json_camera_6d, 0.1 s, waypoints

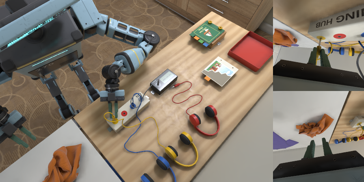R -421 196 711, 48 71 51, 61 -69 38, 25. L -109 118 870, 5 100 8, 100 -5 -1, 13. Base. Camera 902, -3 -50 -86
{"right": {"position": [-0.421, 0.196, 0.711], "rotation": [-0.628, -0.127, 0.768, 0.609, -0.695, 0.383], "gripper": 0.025}, "left": {"position": [-0.109, 0.118, 0.870], "rotation": [0.007, -0.084, 0.996, 0.999, -0.045, -0.011], "gripper": 0.013}, "base": [0.000, 0.000, 0.000]}

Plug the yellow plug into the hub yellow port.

{"right": {"position": [-0.420, 0.196, 0.711], "rotation": [-0.631, -0.119, 0.766, 0.599, -0.703, 0.384], "gripper": 0.025}, "left": {"position": [-0.108, 0.120, 0.874], "rotation": [-0.012, -0.079, 0.997, 0.999, -0.036, 0.009], "gripper": 0.000}, "base": [0.000, 0.000, 0.000]}
